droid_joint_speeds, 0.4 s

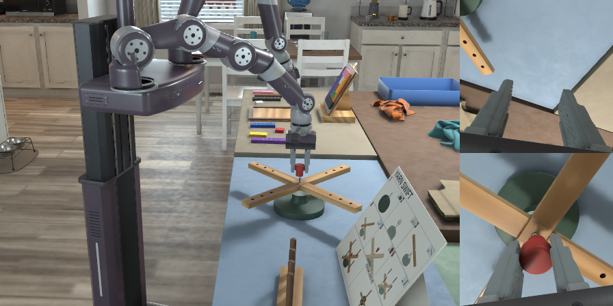R joints -40 78 23 32 -1 46 -61, 469 145 148, 1 -1 -100, -98 -20 -1, 33. L joints 30 18 41 106 4 -3 -4, 387 379 309, 27 16 -95, -50 87 0, 54. Torso joints 926. Base. Camera 783 -1507 808, -30 89 -34, 95 32 0

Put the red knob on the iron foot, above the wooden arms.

[0.01, 0.04, -0.03, -0.03, 0.00, 0.01, -0.01, 0.75, 0.00, 0.00, 0.00, 0.00, 0.00, 0.00, 0.00, 0.42, 0.000, 0.000, 0.000, 0.000]
